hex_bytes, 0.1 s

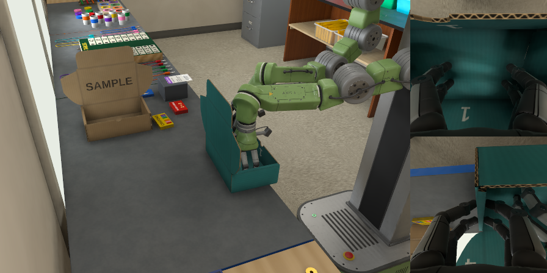R 78 714 1122, -52 83 -17, 32 0 -95, 9, tips 18 -9 144, 18 17 144, -18 16 144, -18 -8 144. L 127 756 978, -1 100 0, 29 0 -96, 99, tips 18 58 146, 18 -57 147, -18 -58 146, -18 56 148. Base. Camera 1534, 0 55 84, 100 0 0

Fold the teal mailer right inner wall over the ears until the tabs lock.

7DF80C7E57F26BF7EBF1D8008008008008008008008008008008008008008008008008008003DA800800800800800800800800800800800800800800800
